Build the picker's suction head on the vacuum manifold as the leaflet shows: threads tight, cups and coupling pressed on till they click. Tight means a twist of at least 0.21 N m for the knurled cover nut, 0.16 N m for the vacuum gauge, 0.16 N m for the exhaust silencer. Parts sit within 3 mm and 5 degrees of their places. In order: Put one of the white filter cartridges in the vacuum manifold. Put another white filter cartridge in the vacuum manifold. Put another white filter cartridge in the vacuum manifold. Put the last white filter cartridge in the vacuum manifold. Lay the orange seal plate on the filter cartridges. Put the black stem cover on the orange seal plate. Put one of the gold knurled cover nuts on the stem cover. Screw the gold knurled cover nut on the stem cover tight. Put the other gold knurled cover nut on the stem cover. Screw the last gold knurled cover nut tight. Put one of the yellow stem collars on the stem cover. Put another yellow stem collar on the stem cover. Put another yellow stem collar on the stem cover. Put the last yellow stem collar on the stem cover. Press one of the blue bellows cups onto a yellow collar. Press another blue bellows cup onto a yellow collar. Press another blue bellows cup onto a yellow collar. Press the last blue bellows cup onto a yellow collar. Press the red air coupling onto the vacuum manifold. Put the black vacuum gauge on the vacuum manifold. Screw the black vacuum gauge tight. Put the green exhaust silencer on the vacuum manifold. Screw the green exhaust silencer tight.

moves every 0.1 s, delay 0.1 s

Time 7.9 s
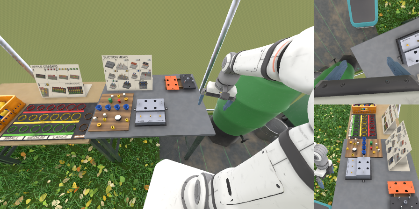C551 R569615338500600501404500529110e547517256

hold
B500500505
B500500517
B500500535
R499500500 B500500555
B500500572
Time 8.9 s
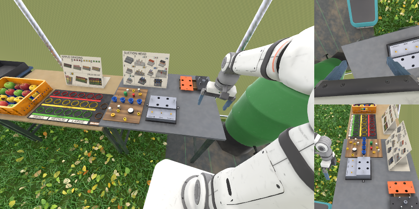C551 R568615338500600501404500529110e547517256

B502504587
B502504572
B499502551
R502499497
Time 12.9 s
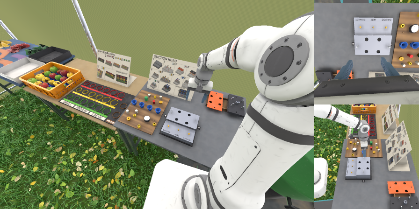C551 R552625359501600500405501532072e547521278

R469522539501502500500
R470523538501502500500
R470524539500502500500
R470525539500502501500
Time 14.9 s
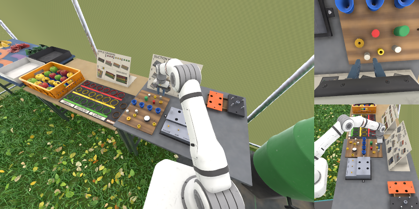C551 R508669416500600500408500540033e526569334

R500505499
R500510500
R499517500
R499520500
R500517500
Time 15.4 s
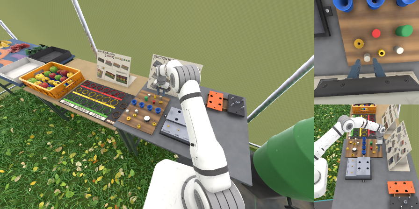C551 R508673416500600500408500540033e526571335

R500511500
R500505500
hold
hold
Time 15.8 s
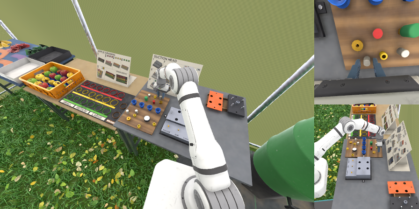C551 R508679416500600500408500540033e525574337

R500499500499500500467
hold
R500500500
hold
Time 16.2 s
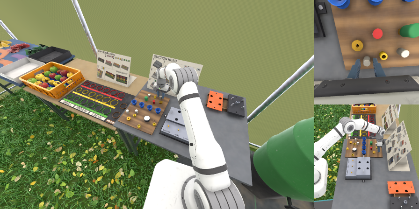C551 R508678416500600499408500540033e525575337

hold
hold
hold
hold
R500495500
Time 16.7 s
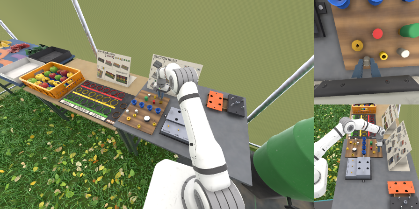C551 R508678416500600499408500540019e525575337

R501490499
R506483494
R513479487
R522478476
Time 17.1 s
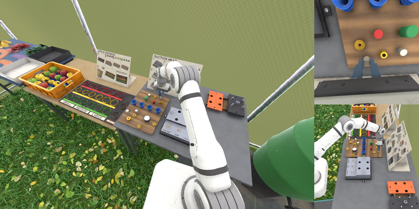C551 R510674414500600500408500540019e526572335

R529480468
R534483463
R536485462
R537487462
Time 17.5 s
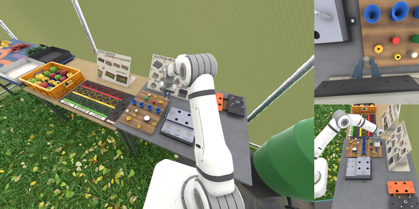C551 R522666401500600500408500540019e532557327

R537488461500501500500
R537490461
R536491461
R536493461
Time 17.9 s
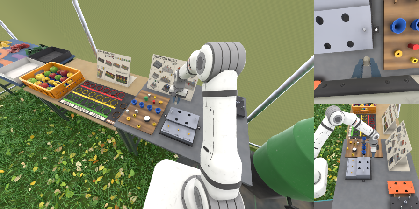C551 R537662385500600501409499541019e540544316

R536495462
R533498465
R528500470
R522503477
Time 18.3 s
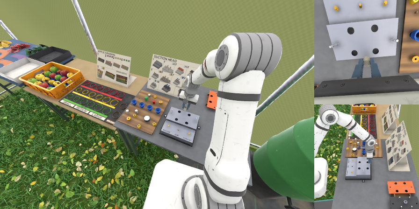C551 R551660370500600500409500541019e547535307

R516506482
R510507490
R505507495
hold
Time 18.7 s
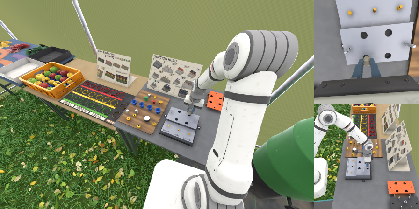C551 R557663364500600500409500541019e551533303

hold
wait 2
R500501501
R500502501
R500504501
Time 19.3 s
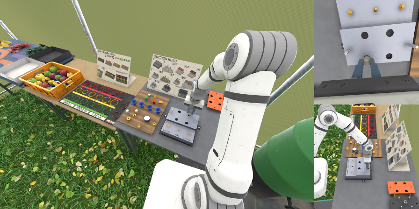C551 R557664363500600500409500541019e551534304

R500505500
R500505500
R500505499
R500505500
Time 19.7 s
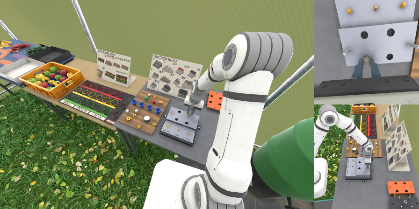C551 R557665364500600500409500541019e551535305

R500506500
R500506500
R500505499
R500505499
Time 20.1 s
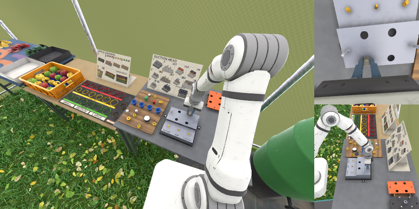C551 R557668364500600500409500541019e551536307

R500505500
hold
hold
R500500499
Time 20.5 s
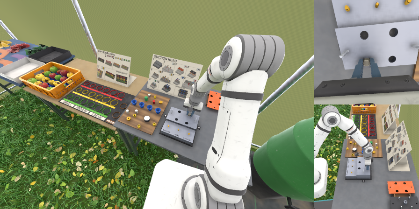C551 R557670364500600500409500541019e552537308

hold
R500500500500500500514
R500500500500500500510
hold
hold
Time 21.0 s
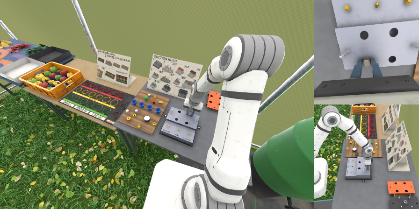C551 R558670364500600500409500541028e552537308

hold
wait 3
R500494500
R498488500
R492481501
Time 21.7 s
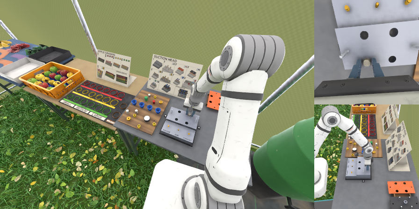C551 R558669363500600500409500541029e551537308

R482476502499500500504
R468476505
R455481507
R447487509
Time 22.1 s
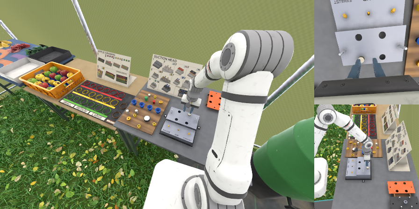C551 R550660365500600500409500541033e547533303

R445491509
R444494509
R444496508501500501500
R444498509
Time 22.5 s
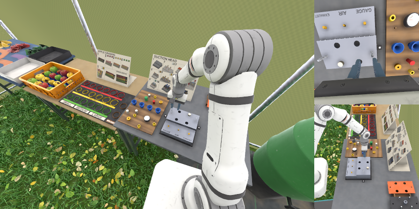C551 R528656368500600499409501541033e537533303

R444500509
R444502509
R444503509
R444505509
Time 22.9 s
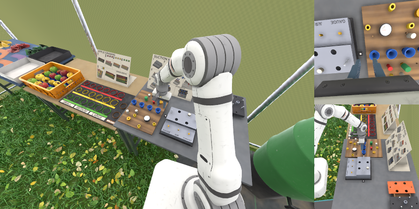C551 R504656372500600500409500541033e526537305

R444507509
R445509508
R447511508
R452514507
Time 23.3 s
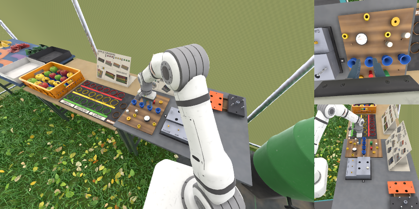C551 R481658376500600500409500541033e514544310

R459516507
R470517505
R479516503
R488513501
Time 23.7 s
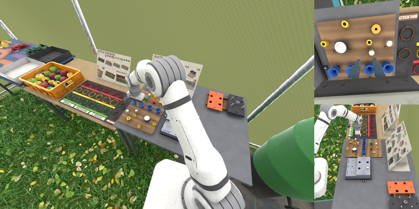C551 R464665379500600500409500541033e504553314

R495510501
hold
hold
hold
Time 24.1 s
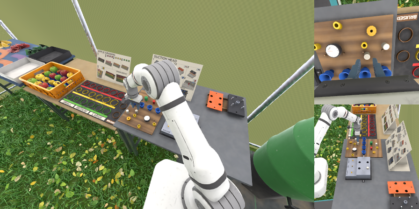C551 R461669379499600500409499541033e502557316

R500505499
R499511499500500499500
R499518499
R499520500
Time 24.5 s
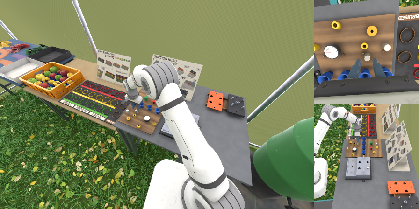C551 R461672379500600500409500541033e501558316

R500518499
R500512499
hold
R500501500
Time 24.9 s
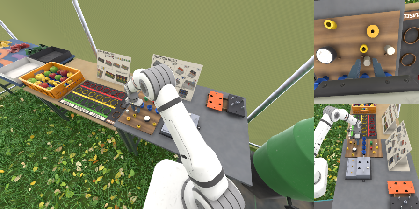C551 R461678379500600500409500541033e500562318

hold
R500500500500500500467
hold
hold
hold
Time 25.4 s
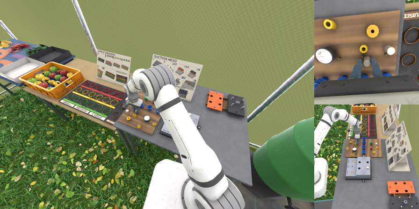C551 R460679379500600500409500541020e500562318

hold
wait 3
R500495500
R501489500
R505479502
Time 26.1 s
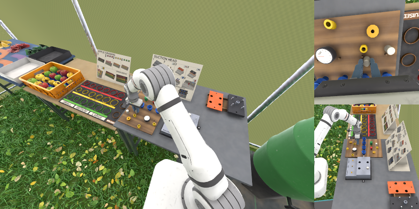C551 R461678379500600500409500541019e500561318

R512472504
R526469507
R539471508
R548477508
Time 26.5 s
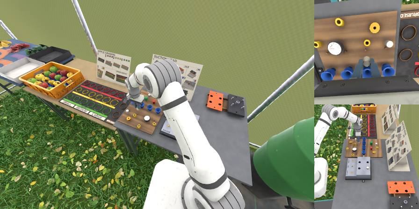C551 R466668381500600500409500541019e505555316

R552482506
R553486503
R554489501
R555492498
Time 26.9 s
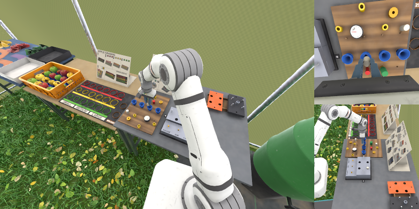C551 R487660383500600500409500541019e517547314

R555494496
R555496493
R555498490
R554501488
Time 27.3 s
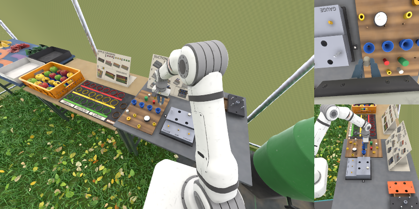C551 R509657381500600500409500541019e528541311

R551503485500500500500
R546505484
R539507485
R530509487
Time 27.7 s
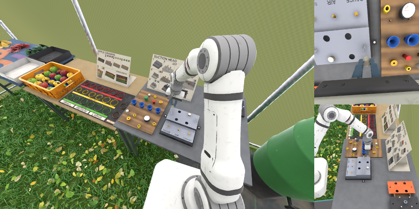C551 R531658376499600501409499541019e538537308

R522511490
R513510493
R506507497
R502504499
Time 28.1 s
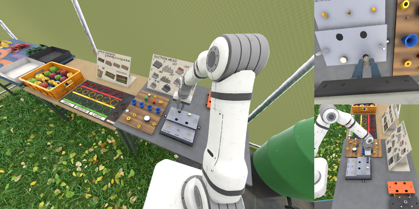C551 R541663371500600500409500541019e543536308

hold
hold
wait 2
R499501500
R499502500
